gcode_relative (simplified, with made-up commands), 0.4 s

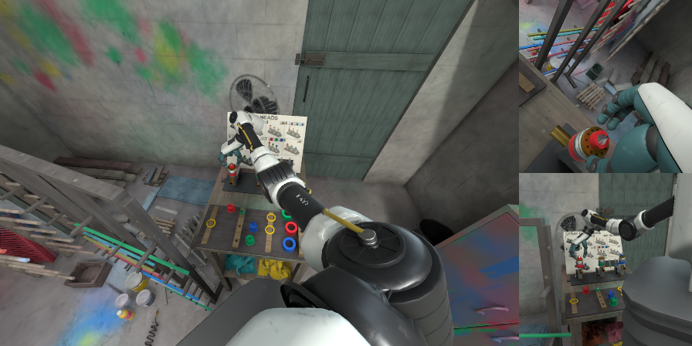R 611 -347 973, 0 0 -100, 58 82 0, 39, tips 15 19 125, 23 73 126, 6 74 126, -10 40 66, -21 39 60. Base. Head -40 45. Camera 57 -57 1538, 54 -45 -71, -64 -77 0

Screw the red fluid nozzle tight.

G91 G1 X0.0 Y0.0 Z0.0 A0.0 B0.0 C0.0 S23.7
M100 (thumb) 0.4 5.3 0.0
M100 (index) 0.0 -6.9 0.1
M100 (middle) 0.0 -5.7 0.0
